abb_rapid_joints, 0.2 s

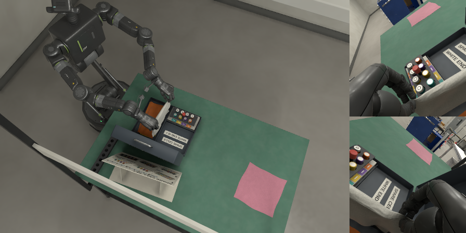R joints 79 15 -65 40 61 -50 10, 744 -153 959, 11 6 -99, 97 23 12, 1, tips 16 38 123, 24 54 125, 6 55 125, -10 43 56, -22 41 51. L joints 80 9 -77 57 37 -68 67, 696 51 958, 13 -5 -99, -97 -22 -12, 0, tips 16 -42 122, 23 -56 124, 6 -54 124, -10 -43 56, -22 -41 51. Torso joints 311. Base. Camera 1309 -639 2564, -28 35 -90, 79 61 -1
T_ROB_R: MoveAbsJ [79.1,15.5,-65.5,39.7,61.0,-49.8,9.9], vmax, fine, tool0;
T_ROB_R: g_MoveTo 1.2;
T_ROB_R: Set_thumb [15.6,38.4,123.1];
T_ROB_R: Set_index [23.6,54.0,125.0];
T_ROB_R: Set_middle [6.3,55.1,124.7];
T_ROB_R: Set_ring [-10.1,42.6,56.0];
T_ROB_R: Set_little [-21.9,41.3,51.0];
T_ROB_L: MoveAbsJ [79.8,9.3,-76.7,57.0,36.9,-68.0,66.7], vmax, fine, tool0;
T_ROB_L: g_MoveTo 0.0;
T_ROB_L: Set_thumb [16.2,-41.9,122.3];
T_ROB_L: Set_index [23.2,-55.8,124.3];
T_ROB_L: Set_middle [6.2,-54.1,124.0];
T_ROB_L: Set_ring [-9.9,-42.9,56.1];
T_ROB_L: Set_little [-22.0,-41.4,51.2];
Set_torso [311.3];
Set_base [0.0,0.0,0.0];

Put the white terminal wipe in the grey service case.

T_ROB_R: MoveAbsJ [78.6,16.2,-65.4,40.6,60.8,-49.7,10.1], vmax, fine, tool0;
T_ROB_R: g_MoveTo 0.1;
T_ROB_R: Set_thumb [16.5,46.6,120.2];
T_ROB_R: Set_index [22.6,50.1,123.7];
T_ROB_R: Set_middle [5.9,51.1,123.0];
T_ROB_R: Set_ring [-10.3,42.2,56.4];
T_ROB_R: Set_little [-21.6,41.3,51.0];
T_ROB_L: MoveAbsJ [79.5,9.1,-76.8,57.2,36.6,-68.1,67.1], vmax, fine, tool0;
T_ROB_L: Set_thumb [15.9,-47.0,120.4];
T_ROB_L: Set_index [22.6,-52.9,123.3];
T_ROB_L: Set_middle [6.0,-50.6,122.3];
T_ROB_L: Set_ring [-10.1,-43.2,56.4];
T_ROB_L: Set_little [-21.7,-41.5,51.3];
Set_base [-0.1,0.2,0.0];
